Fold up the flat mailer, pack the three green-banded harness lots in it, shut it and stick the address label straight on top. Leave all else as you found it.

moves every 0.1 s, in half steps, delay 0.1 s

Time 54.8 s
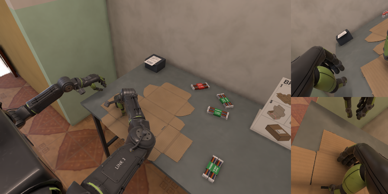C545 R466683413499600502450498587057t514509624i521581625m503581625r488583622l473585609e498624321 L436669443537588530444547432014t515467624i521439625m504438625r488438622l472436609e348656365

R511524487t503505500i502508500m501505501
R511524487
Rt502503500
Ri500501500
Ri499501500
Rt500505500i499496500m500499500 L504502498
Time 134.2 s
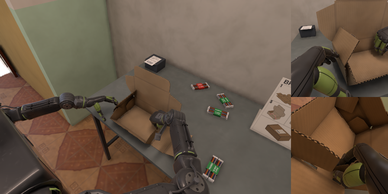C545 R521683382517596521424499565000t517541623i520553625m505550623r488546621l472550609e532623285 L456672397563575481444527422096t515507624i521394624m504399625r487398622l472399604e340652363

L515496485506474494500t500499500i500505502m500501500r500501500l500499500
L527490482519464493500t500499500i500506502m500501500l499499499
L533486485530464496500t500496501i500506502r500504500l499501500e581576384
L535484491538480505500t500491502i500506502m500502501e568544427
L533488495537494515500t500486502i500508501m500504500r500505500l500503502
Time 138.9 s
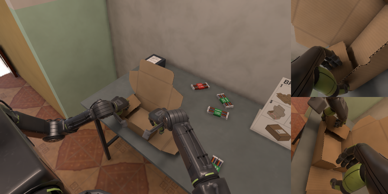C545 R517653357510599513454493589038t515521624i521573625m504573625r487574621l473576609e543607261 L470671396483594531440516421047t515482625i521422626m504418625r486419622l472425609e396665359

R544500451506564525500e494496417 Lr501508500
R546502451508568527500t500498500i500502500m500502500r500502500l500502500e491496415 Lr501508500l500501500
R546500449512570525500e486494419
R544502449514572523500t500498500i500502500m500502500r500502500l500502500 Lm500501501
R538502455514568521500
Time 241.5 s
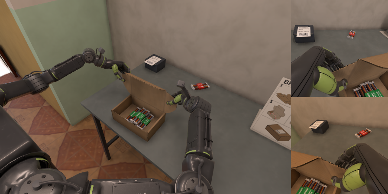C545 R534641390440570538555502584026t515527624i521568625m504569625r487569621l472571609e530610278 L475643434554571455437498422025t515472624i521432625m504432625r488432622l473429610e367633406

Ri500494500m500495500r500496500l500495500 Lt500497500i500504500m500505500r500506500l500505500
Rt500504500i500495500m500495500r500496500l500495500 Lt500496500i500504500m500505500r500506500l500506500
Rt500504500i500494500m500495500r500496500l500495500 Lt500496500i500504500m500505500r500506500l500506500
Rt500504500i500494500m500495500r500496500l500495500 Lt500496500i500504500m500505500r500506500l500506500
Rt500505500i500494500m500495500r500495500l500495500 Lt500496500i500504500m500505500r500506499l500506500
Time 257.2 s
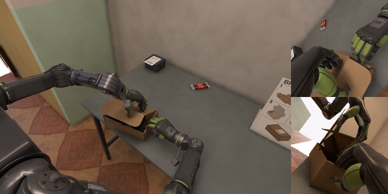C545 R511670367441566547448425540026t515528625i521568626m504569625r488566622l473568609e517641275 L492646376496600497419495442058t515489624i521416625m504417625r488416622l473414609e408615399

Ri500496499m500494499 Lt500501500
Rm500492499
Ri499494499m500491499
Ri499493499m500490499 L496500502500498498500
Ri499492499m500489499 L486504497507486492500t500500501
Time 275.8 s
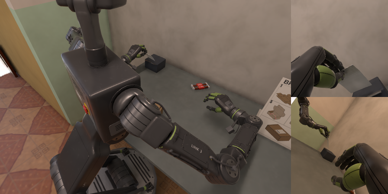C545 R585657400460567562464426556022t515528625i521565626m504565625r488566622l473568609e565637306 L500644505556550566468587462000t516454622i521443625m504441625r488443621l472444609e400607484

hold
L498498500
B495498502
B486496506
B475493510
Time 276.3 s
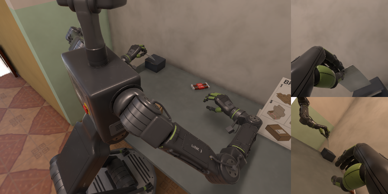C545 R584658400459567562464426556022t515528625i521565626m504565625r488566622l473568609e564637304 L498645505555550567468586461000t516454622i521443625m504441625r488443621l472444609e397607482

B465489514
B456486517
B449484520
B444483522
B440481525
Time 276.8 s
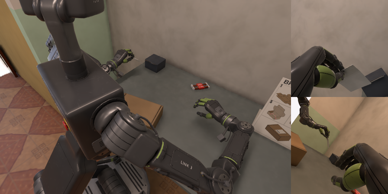C545 R566657387455567559460426554022t515528625i521565626m504565625r488566622l473568609e553637291 L473644485551550570471587459000t516454622i521443625m504441625r488443621l472444609e375607457

B437480526
B435479526
B435479526
B438479525
B441481524
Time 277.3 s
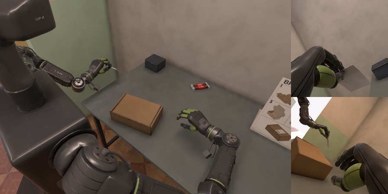C545 R542657367450567555455426549022t515528625i521565626m504565625r488566622l473568609e539637271 L440644457544550575475587457000t516454622i521443625m504441625r488443621l472444609e346607418

B447483521
B453486519
B461488516
B470491512
B480494508
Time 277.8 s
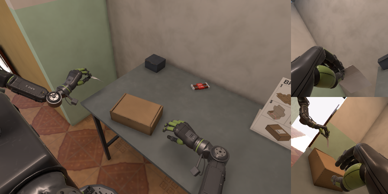C545 R527657352446567551451426546022t515528625i521565626m504565625r488566622l473568609e530637256 L419644434539549578478587456000t516454622i521443625m504441625r488443621l472444609e328607391

B491497504
hold
hold
hold
hold
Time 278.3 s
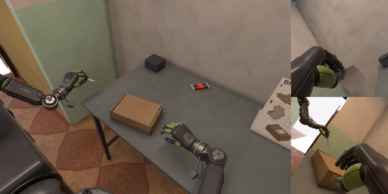C545 R527658352446567551451426546022t515528625i521565626m504565625r488566622l473568609e530637255 L418644434538550578478587455000t516454622i521443625m504441625r488443621l472444609e326607388

hold
R485490539487498485500t500502500i500498500m500499501r500498500l500498500 L503458512
R473486586474496470500m500500501r500496500l500497500 L516428529
R465480610471496464500t500507499i500496499m500499500r500497500 L541442515
R468484608471498464500t500504500i500497500m500496500r500497500l500497500 L569478485500498500500
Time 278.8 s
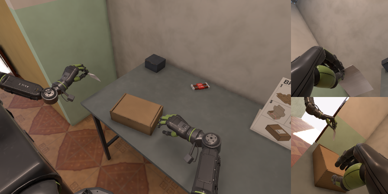C545 R523656363455579541441439553020t515530625i521564626m504565626r488564622l473566609e531634263 L420635437538550578478587455000t516454622i521443625m504441625r488443621l472444609e325604388

R468482606471496464500t500505499i500497499m500498499e501436616 L598494455
R468482602469496463500t500501500i500498500m500496500r500497500l500497500 L617496435
R470482602469498461500t500503499m500499499 L626496422502500500500e641582543
R470484596473498466500t500500501m500497500 L627496418e656576530
R479486559484498479500t500503499i500499499m500500499 L618498423e654564512
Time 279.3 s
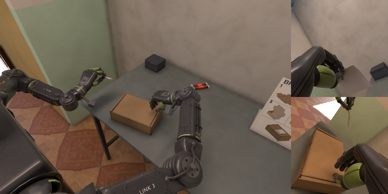C545 R515653393486598511425482563010t515535624i521560625m504561625r488560622l473562609e526614302 L453634421537550578479587455000t516454622i521443625m504441625r488443621l472444609e359626400

R491494517t500499500i501500500m500501500 L610504426e643554495
Rt500499500m500499500 L604510428502500500500t501496499i499505498m500503499e632546482
Ri500500501m500499501 L600522428e623542469
R500498496 L598534429e614540459
L587536435e596542447
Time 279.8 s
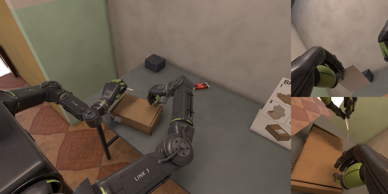C545 R514652395489599509424486563010t515534624i521560626m504560625r488560622l473562609e524612306 L479638404536550579479587455000t516455623i520443625m504442624r488443621l472444609e388636396

L553522460e555530460
L517506483
R496498498500500498500
hold
hold
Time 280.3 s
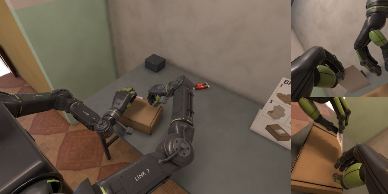C545 R514652396490599509424486563010t515534624i521559626m504560625r488560622l473562609e524611306 L488642397536550579479587455000t516455623i520443625m504442624r488443621l472444609e401642389

hold
hold
R498496498 L500498500
R498496496 Lt501494498m500501500
R498496496
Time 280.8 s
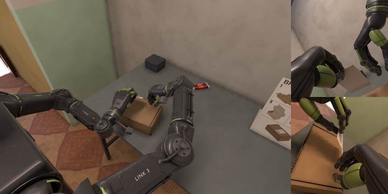C545 R514652395490599509424486563010t515534624i521559626m504560625r488560622l473562609e524611306 L489643397537550579479587455000t516455623i520443625m504442624r488443621l472444609e401642389

hold
hold
L500516498500494500500e503520484
L500532496500490500500e504536468
L498538494500492500500e502532470
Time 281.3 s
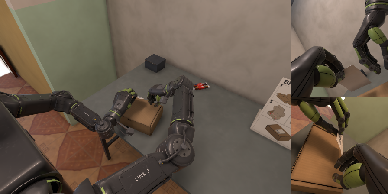C545 R514652395490599509424486563010t515534624i521559626m504560625r488560622l473562609e524612305 L489645397534550580480587454000t516454623i520443625m504441625r488443621l472444609e401644388

L498532494
L496530494500498500500
L497526492
L495524492498500500500
L495524490496500502500
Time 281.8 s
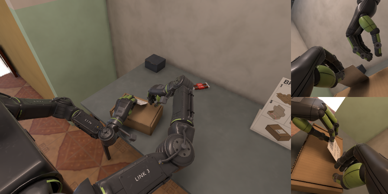C545 R514652395490599509424486563010t515534624i521559626m504560625r488560622l473562609e524611305 L488654396532550581481587454000t516454623i520443625m504441625r488443621l472444609e401650382

L493524489496500502500t500495498m501502499
L493522487494500502500e493516485
L493520487494500504500e489520481
L495518488494500504500e491520481
L495518490494500502500
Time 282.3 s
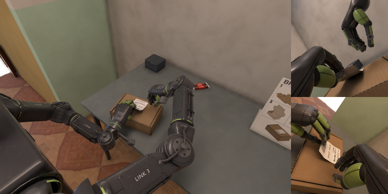C545 R514652395490599509424486563010t515534624i521559626m504560625r488560622l473562609e524612305 L487661392531555577479583449000t515454623i520443625m505442625r488443621l472444609e399655378

L495516492
L496508494498500500500
hold
hold
hold
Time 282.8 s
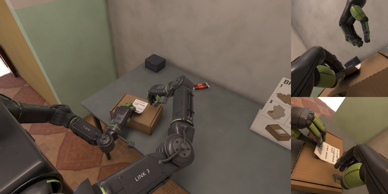C545 R514652395490599509424486563010t515534624i521559626m504560625r488560622l473562609e524612306 L486664391530557576479582447000t515454623i520443625m505442625r488443621l472444609e398656376

R457502513
R418508528
R409512533
R424514528
R444518518
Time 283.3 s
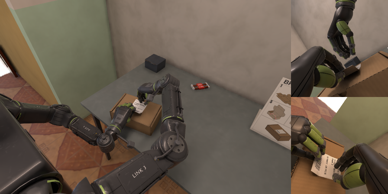C545 R498655402490599509424486563010t515534624i521559626m504560625r488560622l473562609e519614310 L486664391530557576479582447000t515454623i520443625m505442625r488443621l472444609e398656376

R463520509
R480524504
R492528499e494510504
R498528498e496508502
R500524498 Lt501494498i500505499
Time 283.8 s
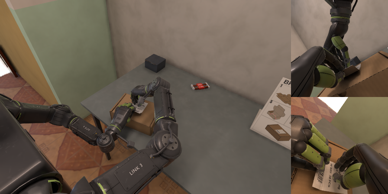C545 R492661403490599509424486563010t515534624i521559626m504560625r488560622l473562609e517617312 L486664391530557576479582447000t515454623i520443625m505442625r488443621l472444609e398656376

R498522498
R498518498
R498516496 L498496498l500501500
Lt502492497
R498514498t499498501
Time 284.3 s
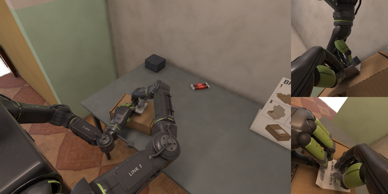C545 R493664403490599509424486563009t516536624i521559626m504560625r488560622l473562609e516618312 L486664391530557576479582447000t515455623i521444625m505442625r488443621l472445609e398656376

hold
Lt501494498i500503499
Rt498497501 Lt500498500i500501500m500501500
Lt500501500i500499500m500499500r500499500l500499500
Rt498496501 L500496500t500503500i500497500m500496500r500496500l500496500
L500496500t500503500i500497500r500497500
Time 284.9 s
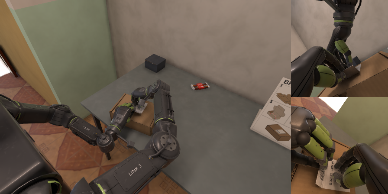C545 R493664403490599509424486563009t516536624i521559626m504560625r488560622l473562609e516618312 L486664391530557576479582447000t515457624i521443625m505442625r488442621l472444609e398656376

Rt497496501 Li500499500m500499500r500499500
Lm500503500r500501500
Rt497496501 L498498500t501500499
Lt501505499i500498500m500499500r500498500l500495500
Rt497495501 Lt501508499i500497500l500494500
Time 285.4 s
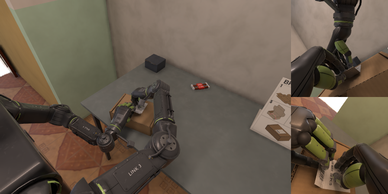C545 R493664403490599509424486563009t516535624i521559626m504560625r488560622l473562609e516618312 L486663391530557576479582447005t515461624i521441625m505441625r488440621l472440609e398656377

Lt501509500
L500496500t501507500
Lt501507500i500497500m499497500r500497500l500497500
Lt500506500
Rt497495501 Lt501504501
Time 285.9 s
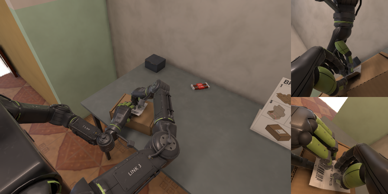C545 R492664404490599509424486563010t515535624i521559626m504560625r488560622l473562609e516618312 L486663391530557576479582447022t515474623i521437625m504437625r488436621l472433609e398656377

Lt501501501m500499501
L498498498t501499501
L496498496
L495498492t501497500
L493496487
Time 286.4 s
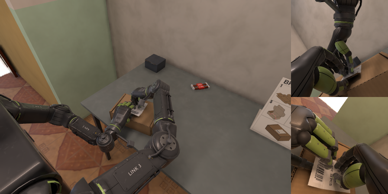C545 R492664404490599509424486563010t515534624i521559626m504560625r488560622l473562609e516618312 L486663391530557576479582447023t515474625i521436625m504436626r488436621l472433609e398656377

Rt496495501 L493496485t500497500e497510488
R498498498 L500498500e500500500
Lt499497499
Rt497497501 Lt499499499
Rt501502500 Lt499500500
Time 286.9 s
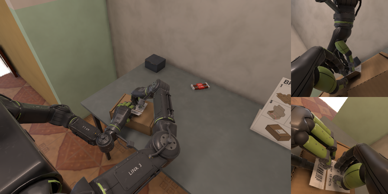C545 R492664404490599509424487563014t513530625i521559626m504560625r488560622l473562609e516618312 L486663391531557576479582447020t516470624i521436625m504436626r488436621l472433609e398656376

Rt501503500
Rt502504499
R500504500
R500516502t502503499 L500496500
R500526502
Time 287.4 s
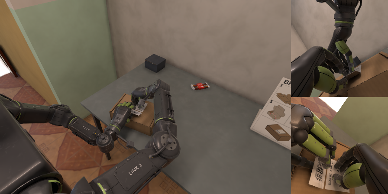C545 R493664404490599509424486563011t515533625i521559626m504560625r488560622l473562609e516618312 L486663391530557576479582447020t515471625i521436625m504436626r488436621l472433609e398656376

L500498500
R496526500
Rt499501500
hold
L498500500
Rt498500501 L496500496
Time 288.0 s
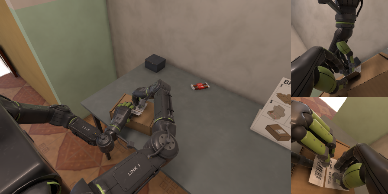C545 R494664404490599509424487564009t517535624i521559626m504560625r488560622l473562609e515618313 L486663390530557576479582447020t515471625i521436625m504436626r488436621l472433609e398656376

Rt497500501 L492498493
L493498491
L493498491e495510490
Rt496500500 L495498492e493514485
L494500494e493514485
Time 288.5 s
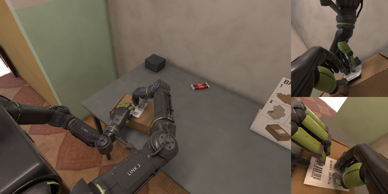C545 R493664404490599509424487564010t516535625i521559626m504560625r488560622l473562609e515618313 L485662388530557576479582447020t515471625i521436625m504436626r488436621l472433609e397658374

L494500494e495510488
L494498494
Rt497500500 L493498491
L493500491e495508490
L494500494e495510488
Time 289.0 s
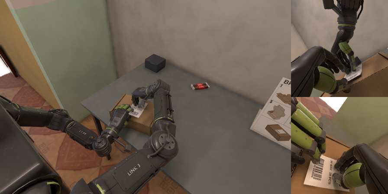C545 R493664404490599509424487564010t516535624i521559626m504560625r488560622l473562609e515618313 L483662385530557576479582447020t515471625i521436625m504436626r488436621l472433609e396660372

Rt496499500 Le497506492
hold
hold
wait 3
L500502504
hold
